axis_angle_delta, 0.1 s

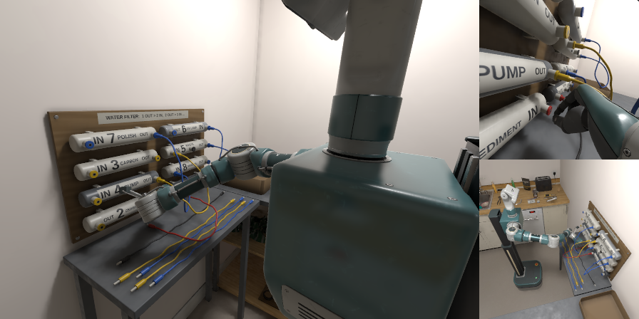R 723 -132 97, 61 -28 -74, 23 -83 51, 0, tips 15 42 124, 16 53 125, 7 44 67, -10 41 59, -21 40 54. Base. Camera 6 312 505, 58 -77 -27, -79 -61 5

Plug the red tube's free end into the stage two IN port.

position: -0.9 2.0 -1.4; rotation: 0.85 -0.19 -0.49 4.1; gripper: 0.9; thumb: 0.0 -1.4 0.1; index: -0.1 1.2 0.1; middle: 0.0 -0.2 0.5; ring: 0.0 -0.1 0.6; little: 0.0 -0.1 0.2
base: 0.0 0.0 0.0
